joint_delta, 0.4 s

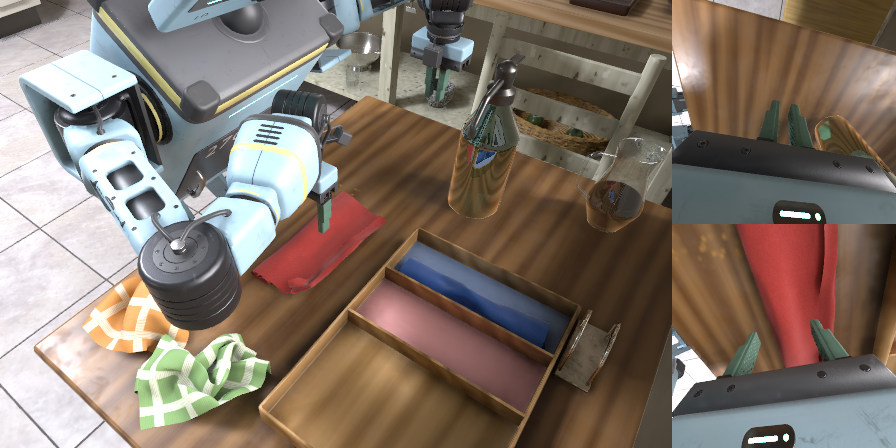R joints 123 22 -85 135 92 -94 23, 313 -55 825, 0 0 -100, 100 0 0, 71. L joints 140 81 -85 138 -73 102 -31, 342 337 899, 0 1 -100, 100 0 0, 14. Torso joints 279. Base. Camera 751 -529 1446, -43 56 -71, 79 61 0

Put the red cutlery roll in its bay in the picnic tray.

R490502488501483505497500 L499500499500499499500500 B500500500
